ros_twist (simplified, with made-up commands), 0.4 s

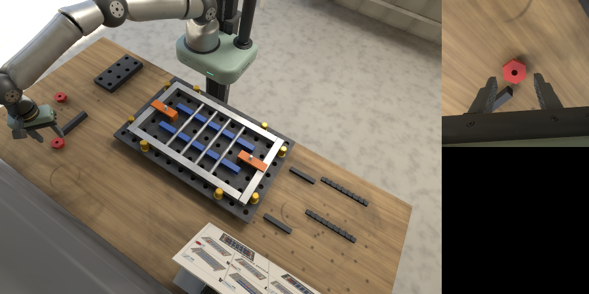R 748 -110 67, 0 1 -100, 80 -60 0, 52. Base. Camera 829 557 807, -44 -22 -87, -55 83 7

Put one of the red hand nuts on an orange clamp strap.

twist: {linear: {x: -0.003, y: 0.001, z: -0.023}, angular: {x: -0.01, y: -0.01, z: 0.00}}
gripper: {position: 0.052}
cmd_vel: {linear: {x: 0.000, y: 0.000}, angular: {z: 0.000}}
